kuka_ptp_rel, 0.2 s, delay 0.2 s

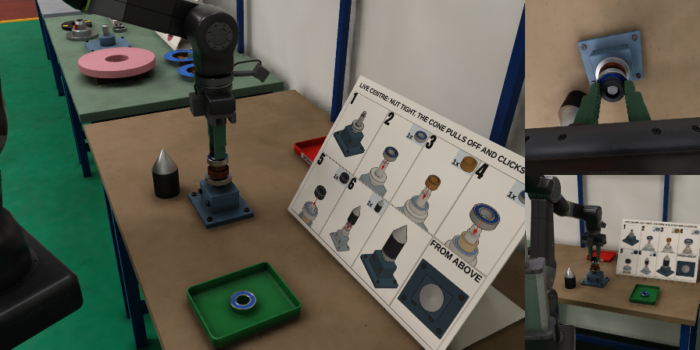R joints 22 23 88 0 69 6, 444 -229 139, 0 0 -100, -47 -88 0, 29. Torso joints 391. Base. Camera -135 -875 595, 63 58 -51, 68 -74 0

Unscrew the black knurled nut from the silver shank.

PTP_REL {A1 0.00, A2 -0.01, A3 -0.01, A4 -0.01, A5 0.02, A6 -23.78}
GRIP(0.3)
